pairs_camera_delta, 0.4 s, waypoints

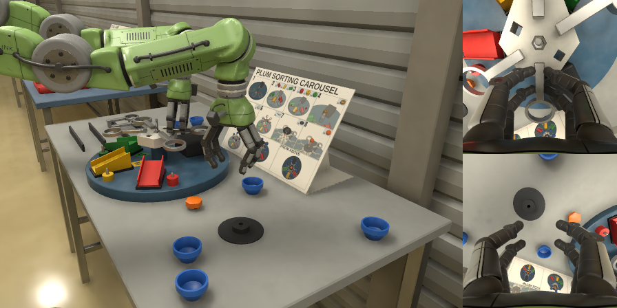R 1 18 826, 0 92 39, -90 -17 40, 51, tips 19 -33 147, 18 34 147, -18 34 146, -18 -34 147. L -160 -79 1120, -11 92 38, 1 -38 92, 12, tips 18 13 147, 18 -15 147, -18 -14 146, -18 14 146. Base. Camera 489, 0 -92 -39

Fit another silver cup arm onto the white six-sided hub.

R: position x=+0 y=+0 z=+0 grip=-1 index index_x=+0 index_y=+0 index_z=+0 middle middle_x=+0 middle_y=+0 middle_z=+0 ring ring_x=+0 ring_y=+0 ring_z=+0 | L: position x=+0 y=+1 z=+0 grip=+11 thumb thumb_x=+0 thumb_y=+8 thumb_z=+0 index index_x=+0 index_y=-6 index_z=+0 middle middle_x=+0 middle_y=-6 middle_z=+0 ring ring_x=+0 ring_y=+6 ring_z=+0 | base forward=+0 left=+0 turn_left=+0.0
